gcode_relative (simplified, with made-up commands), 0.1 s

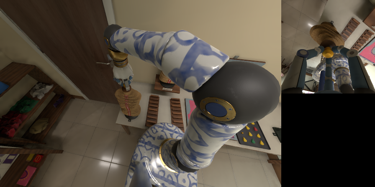R 279 357 415, 0 0 -100, 16 -99 0, 25, tips 0 -21 147, 18 10 147, -16 12 147. Base. Camera 6 174 829, 50 18 -85, 33 -94 0

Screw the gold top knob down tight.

G91 G1 X0.0 Y0.0 Z0.0 A0.0 B0.0 C2.4 S9.8
M100 (thumb) 0.0 -4.2 1.8
M100 (index) 3.5 2.7 1.7
M100 (middle) -3.6 3.9 2.4
